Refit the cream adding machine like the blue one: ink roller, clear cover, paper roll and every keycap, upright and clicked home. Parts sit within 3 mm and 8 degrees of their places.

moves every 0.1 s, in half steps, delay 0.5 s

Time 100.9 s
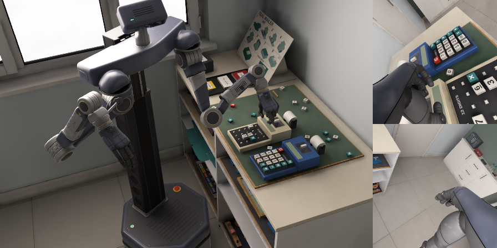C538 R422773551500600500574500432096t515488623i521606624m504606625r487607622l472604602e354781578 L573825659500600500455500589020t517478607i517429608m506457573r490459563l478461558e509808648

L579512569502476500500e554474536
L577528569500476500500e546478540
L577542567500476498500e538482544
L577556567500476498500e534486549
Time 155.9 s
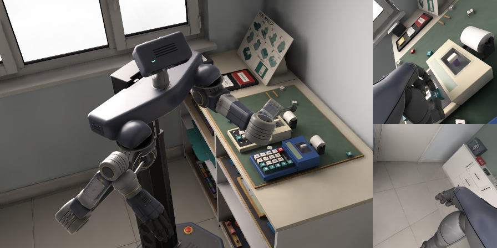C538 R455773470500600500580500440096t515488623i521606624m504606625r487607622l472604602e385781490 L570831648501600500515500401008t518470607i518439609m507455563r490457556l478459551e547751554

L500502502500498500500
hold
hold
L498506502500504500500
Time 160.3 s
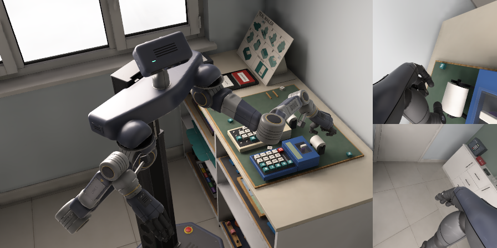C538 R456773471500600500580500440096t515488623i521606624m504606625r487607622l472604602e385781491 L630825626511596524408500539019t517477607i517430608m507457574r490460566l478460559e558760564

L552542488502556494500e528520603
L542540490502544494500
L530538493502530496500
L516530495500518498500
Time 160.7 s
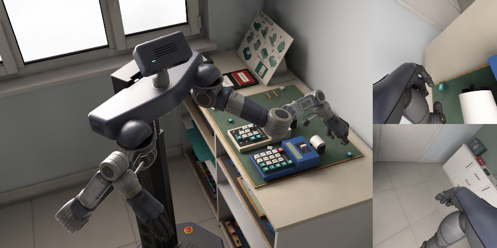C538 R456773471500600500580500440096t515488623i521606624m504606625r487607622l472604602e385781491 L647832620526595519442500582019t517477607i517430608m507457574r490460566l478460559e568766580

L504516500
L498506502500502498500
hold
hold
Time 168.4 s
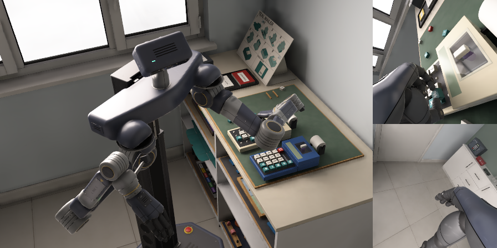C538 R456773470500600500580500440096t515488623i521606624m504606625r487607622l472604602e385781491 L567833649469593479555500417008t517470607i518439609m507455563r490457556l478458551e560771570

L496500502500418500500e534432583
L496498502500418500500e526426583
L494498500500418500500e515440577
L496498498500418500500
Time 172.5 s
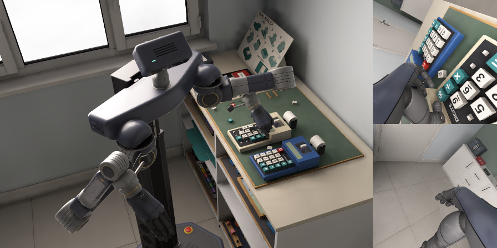C538 R456773471500600500580500440096t515488623i521606624m504606625r487607622l472604602e385781490 L569836649535593509475500597018t516476607i517431608m507456566r490459557l478459552e578743620

L506466500507574512500r500500502l501500501e494482456
L506478500509574512500r500500502e493502442
L508490498510574510500r500500502e493518438
L508498496512574507500e489520432
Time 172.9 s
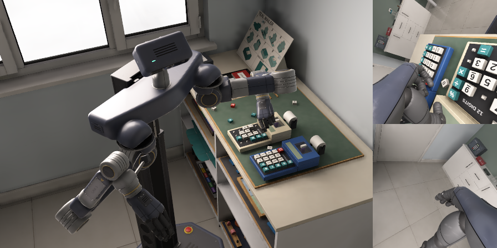C538 R456773471500600500580500440096t515488623i521606624m504606625r487607622l472604602e385781490 L570827649527596494524500597020t516477606i517429608m506457573r490460562l478461558e578742613

L506500496512574505500e483514429
L504500496512574503500
L504500496514572501500
L502500496512562501500
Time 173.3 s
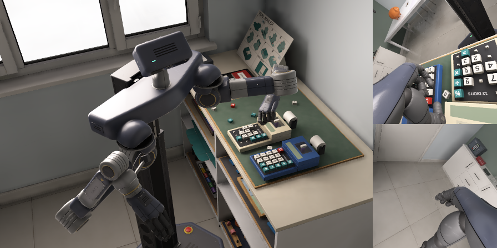C538 R456773471500600500580500440096t515488623i521606624m504606625r487607622l472604602e385781490 L571821648514598487567500574020t516477606i517429608m506457574r490460564l479461560e577738604

L502500498510548500500
L502500500506528500500
L500500502502514500500
L498500502
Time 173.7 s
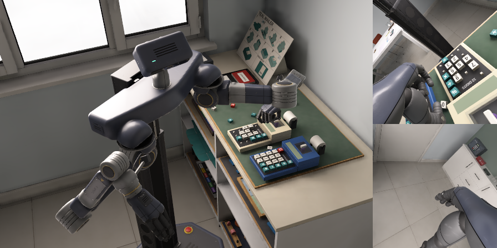C538 R456773471500600500580500440096t515488623i521606624m504606625r487607622l472604602e385781490 L573820647502600492598500520020t516477606i517429608m506457574r490460566l479461560e573742588

hold
hold
B499500500
B494502500
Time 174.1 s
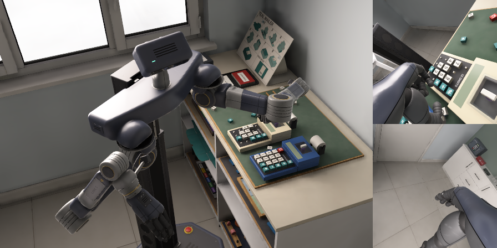C538 R456773470500600500580500440096t515488623i521606624m504606625r487607622l472604602e385781490 L574820647500600499599500483020t516477606i517429608m506457574r490460566l479461560e567746576

B483507500
B470512500
B459515500
B451518500
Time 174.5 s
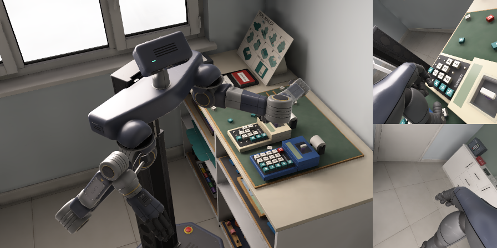C538 R456773471500600500580500440096t515488623i521606624m504606625r487607622l472604602e385781490 L573820647500600499598500481020t516477606i517429608m506457574r490460566l479461560e567746575

B445521500
B442522500
B442522500
B445521500
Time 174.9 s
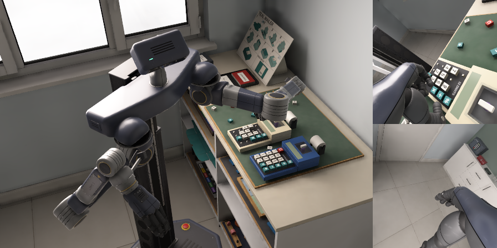C538 R451773478500600500580500440096t515488623i521606624m504606625r487607622l472604602e381781497 L569820654500600500598500481020t516477606i517429608m506457574r490460566l479461560e563746581

B449520500
B456517500
B465513500
B477508500
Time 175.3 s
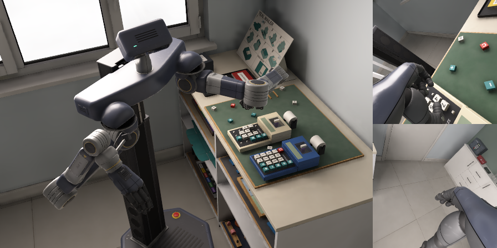C538 R436773501500600500580500440096t515488623i521606624m504606625r487607622l472604602e368781518 L554820677500600499598500481020t516477606i517429608m506457574r490460566l479461560e550746602

L502500494502500500500 B489504500
hold
hold
hold
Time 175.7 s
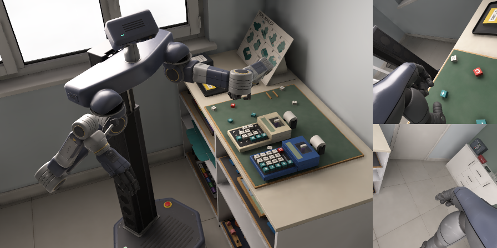C538 R424773521500600499580500440096t515488623i521606624m504606625r487607622l472604602e355781538 L542820697500600499598500481020t516477606i517429608m506457574r490460566l479461560e537746623

hold
hold
L500504504500502500500
L510514500500504500500
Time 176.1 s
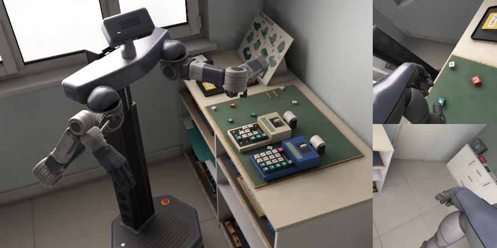C538 R422773524500600500580500440096t515488623i521606624m504606625r487607622l472604602e351781544 L540820700500600500598500481020t516477606i517429608m506457574r490460566l479461560e533746628

L528534499500512500500
L544552500500520500500
L558568501500526500500e509542516
L566576503500530498500e509544520
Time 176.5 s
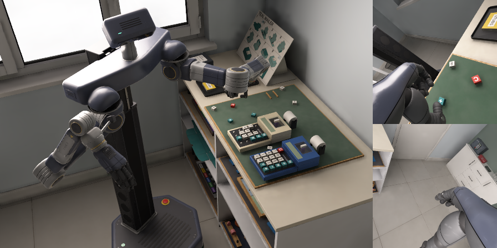C538 R422773524500600500580500440096t515488623i521606624m504606625r487607622l472604602e351781544 L540820700500600500598500481020t516477606i517429608m506457574r490460566l479461560e533746628

L562572503498528498500e505544518
L550562502498524498500e507540522
L532540501500516498500e503526512
L514518499e500510504
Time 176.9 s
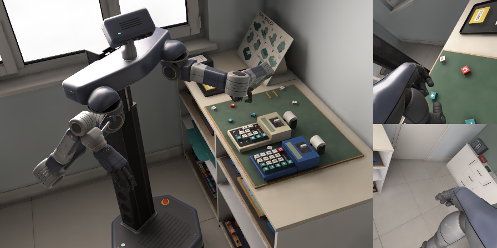C538 R422773524500600500580500440096t515488623i521606624m504606625r487607622l472604602e351781544 L547829700499600500595501470020t516477606i517429608m506457574r490460566l479461560e534751629

L504506500500502500500
hold
hold
L498498502
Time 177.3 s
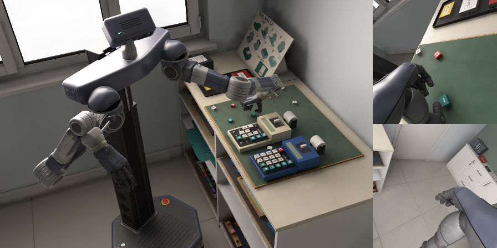C538 R422773524500600500580500440096t515488623i521606624m504606625r487607622l472604602e351781544 L560844700500600499588500452020t516477606i517429608m506457574r490460566l479461560e536761633

L498500502t501496500i501504500
L500508500t501495500i501505500
L500516498
L500516498500498500500i500505500
L500510500i500505500
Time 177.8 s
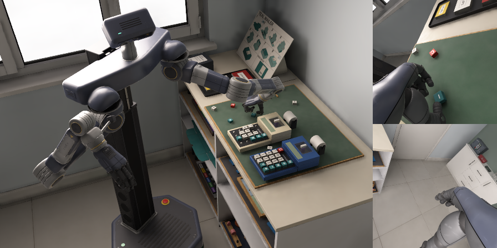C538 R422773524500600500580500440096t515488623i521606624m504606625r487607622l472604602e351781544 L561845700500600500587500450020t516477606i517429608m506457574r490460566l479461560e536762634

Lt500499500i500505500
L498502502t500497500i500505500
Lt500496500i500505500
Lt500499500i501505500
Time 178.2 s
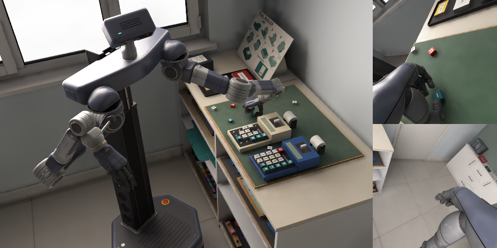C538 R422773524500600500580500440096t515488623i521606624m504606625r487607622l472604602e351781544 L561847700500600500587500450013t517473606i518433608m506457574r490460566l479461560e536763635

Lt501498499i501503498l500500499
L500500500t501496498i501505497m500500497r500500498l500500498
L500494500t501495497i501505496r500500497l501500497
L498484500t500493497i501508496m500500497
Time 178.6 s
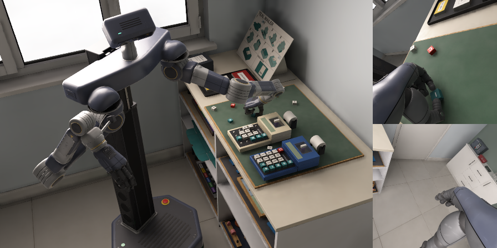C538 R422773524500600500580500440096t515488623i521606624m504606625r487607622l472604602e351781544 L561849700500600500587500451008t517471606i518439608m506457574r490460566l479461560e536765635

L498468498i501509496m500500497r500500497l501499497
L496454492500504498500e497470482
L491446474500512498500t500492496i502510495m500500497r500500497l500500498e484462461
L484448451500518500500t499491496i502511495m500500497r500500497l500500498e465464437
L479460423500528500500e442470416
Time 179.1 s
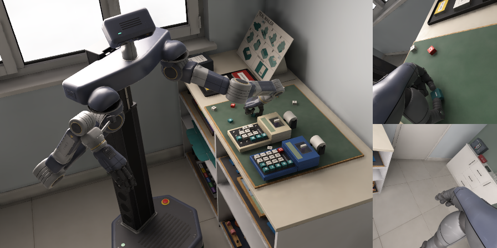C538 R422773524500600500580500440096t515488623i521606624m504606625r487607622l472604602e351781544 L561848699500600500587500451007t518470607i518439608m506457572r490460564l479461558e536764635

L474476403500536500500t500491495m500500497r500499497l500499498e422480407
L469488391502540502500e412484412
L469496389502542500500e400486418
L469500389500542500500t500491495m500499498r500499499l500499498e397488430
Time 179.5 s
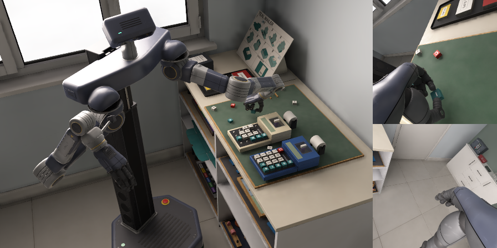C538 R422773524500600500580500440096t515488623i521606624m504606625r487607622l472604602e351781544 L561841698501600499586499449007t518470607i518439609m506457569r490460561l479460555e534758629

L469500391498540502500e399488444
L472504397498538502500e406492458
L476508409500534500500m500499499r499499499e419496470
L483512435500524500500
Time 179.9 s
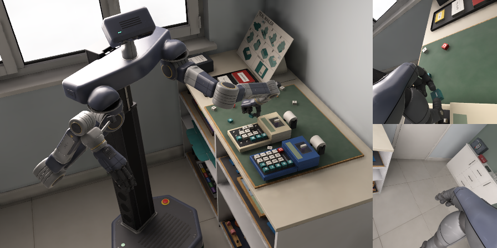C538 R422773524500600500580500440096t515488623i521606624m504606625r487607622l472604602e351781544 L555833677500600500569500428007t518470608i518439609m506457565r490460558l479460553e518753610

L490516462498514500500
R502498504 L495512484498506500500
L498508496
L500504502500500500500
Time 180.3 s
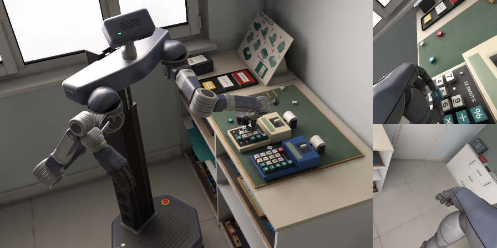C538 R422773524500600500580500440096t515488623i521606624m504606625r487607622l472604602e351781544 L549833653500600500544500410008t518470608i518439609m506456563r490459557l478459551e496750598

hold
hold
hold
hold
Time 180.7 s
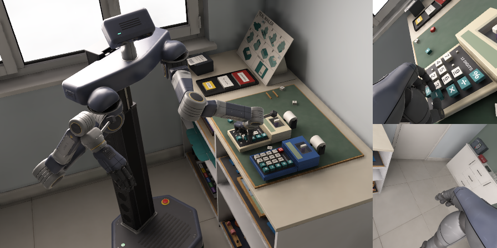C538 R422773524500600500580500440096t515488623i521606624m504606625r487607622l472604602e351781544 L546836642500600500533500405008t518470608i518439609m506455563r490458556l478459551e487751595

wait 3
L502506504500504500500
L502512506500508500500
L500512506500508500500
L500510504
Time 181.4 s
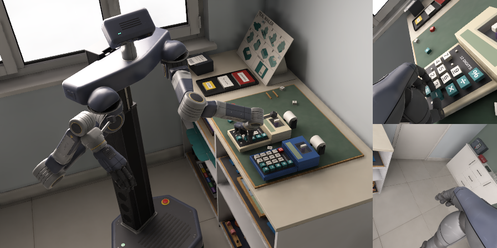C538 R422773524500600500580500440096t515488623i521606624m504606625r487607622l472604602e351781544 L546837642500600500532500405008t518470608i518439609m506455563r490458556l478459551e487752595

L500508502
L500506502
L500506502
hold
L498502502
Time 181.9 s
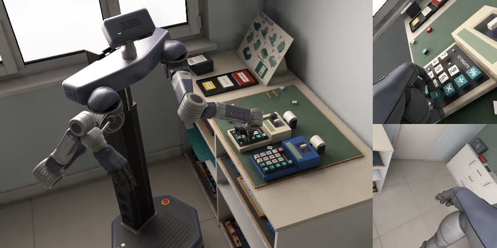C538 R422773524500600500580500440096t515488623i521606624m504606625r487607622l472604602e351781544 L547839643500600500528500404008t518470608i518439609m506455563r490458556l478459551e487753595

hold
hold
Lt499492496i502508496r500499500
L500500504t500497499i501503499
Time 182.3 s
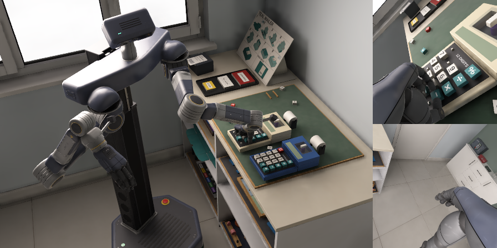C538 R422773524500600500580500440096t515488623i521606624m504606625r487607622l472604602e351781544 L547840643500600500528500404008t518470608i518439609m506455563r490458556l478459551e487754595

L500496504t500501500i500499500r500501500e502490500
L500490502t500502500i499498500r500501500
L502488502498496500500t500504501i499496500
L506488500498492502500t499508500i498491500m500501503r500501502l500501501
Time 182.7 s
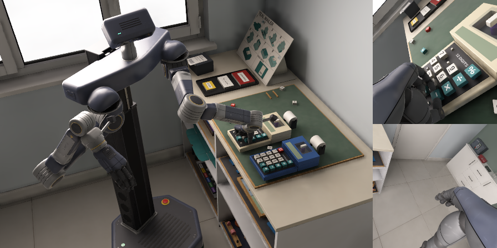C538 R422773524500600500580500440096t515488623i521606624m504606625r487607622l472604602e351781544 L547840643500600500528500404008t518470608i518439609m506455563r490458556l478459551e487755595

L518486495498476504500t499506500i499491499m500501506r500501504l500501503
L530484493496460506500t499503499i499494499l501502506
L542488490494444508500t500500499i500498499m500500506r500500506e598492538
L550494488492434510500m500500506r500500505e614494555
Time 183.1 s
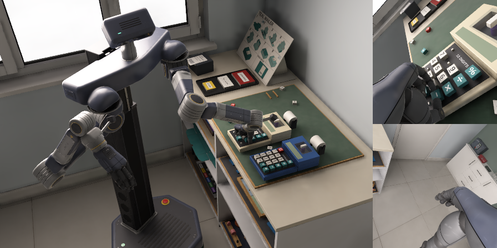C538 R422773524500600500580500440096t515488623i521606624m504606625r487607622l472604602e351781544 L547839643500600500528500404009t518471608i518438609m506455563r490458556l478459551e487753595

L551498486490430510500r500500504l500500502e613504567
L551498486490428508500m500500503l500500502e603506576
L549498486488426507500r500500502e594502582
L545500486486428505500l500500502e578500581
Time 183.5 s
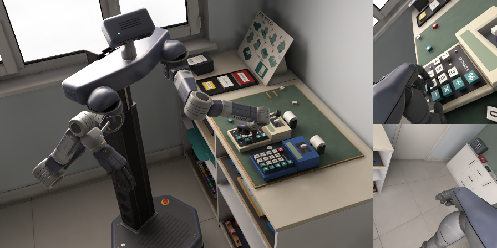C538 R422773524500600500580500440096t515488623i521606624m504606625r487607622l472604602e351781544 L550836641498600498545499410020t517478608i517429608m506456568r490459560l478460554e495752597

L540500488488440503500e557502568
L532504491490452502500e538504554
L520516493492470500500
L508526498496486500500
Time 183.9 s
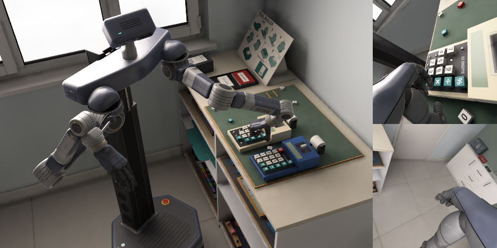C538 R422773524500600500580500440096t515488623i521606624m504606625r487607622l472604602e351781544 L560835638494599492579500439020t517477607i517429608m506456573r490460565l479461558e519752611

L502534500498494498500
L500538500
L498528502
L498516502500500500500
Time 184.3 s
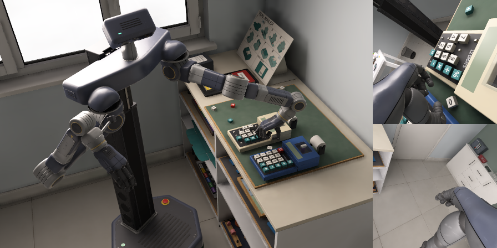C538 R422773524500600500580500440096t515488623i521606624m504606625r487607622l472604602e351781544 L571836634497598481599500487020t517477607i517429608m506456574r490460566l478461560e532753626

hold
hold
hold
hold
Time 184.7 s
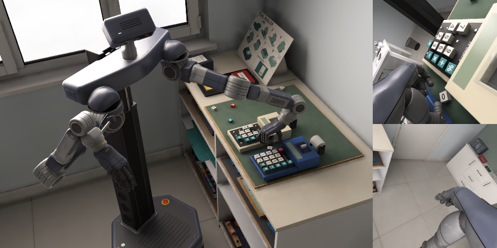C538 R422773524500600500580500440096t515488623i521606624m504606625r487607622l472604602e351781544 L572843633499598479600500494020t517477607i517429608m506456574r490460566l478461560e534757629

hold
hold
hold
L500508498t500495500i500505500
L500518498
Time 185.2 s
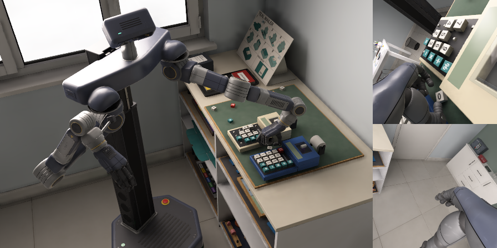C538 R422773524500600500580500440096t515488623i521606624m504606625r487607622l472604602e351781544 L572845633499598479600500494020t517477607i517429608m506456574r490460566l478461560e534759630

L498518500i500505500
L498512502i500505500
Lt500499500i500505500
Lt500498500i500505500
Lt501497500i501505500
Lt500498500i500503500
Lt500498498i501503498r500500499l501500499
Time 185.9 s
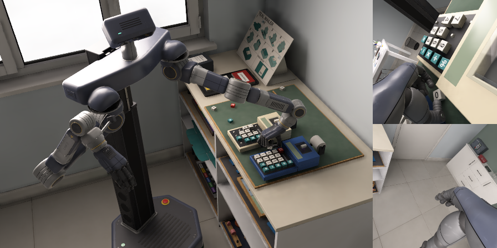C538 R422773524500600500580500440096t515488623i521606624m504606625r487607622l472604602e351781544 L572848633499598479600500494013t517473607i517433608m506456574r490460566l478461560e534761631

Lt500495497i501506496m500500497r500500497l501500497
L500492502t501492496i502508495
L498480502t501493497m500500497r500500497l501500497
L488460509500498500500t501492497i502510496m500500497r500500497l501500497e495462482
